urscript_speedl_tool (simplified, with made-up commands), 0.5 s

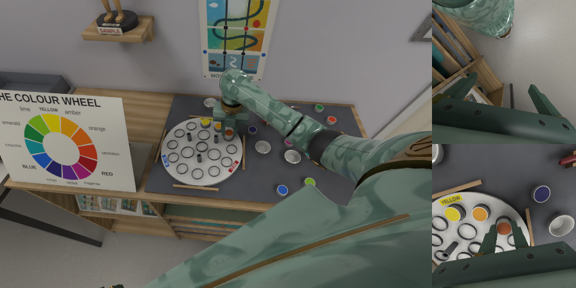R 47 554 438, -1 100 -1, 99 1 -13, 30. L -327 722 -56, -3 99 10, -77 4 -63, 110. Base. Head -30 55. Camera 1427, 0 82 57, 100 0 0

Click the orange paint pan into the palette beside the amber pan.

right: speedl(in_tool([0.001, 0.001, 0.035, 0.00, 0.00, 0.00]), a=5)
right: rq_move(208)
left: speedl(in_tool([0.000, 0.000, 0.000, 0.00, 0.00, 0.00]), a=5)
left: rq_move(0)
set_base([0.000, 0.000, 0.000])
set_head([0.00, 0.00])
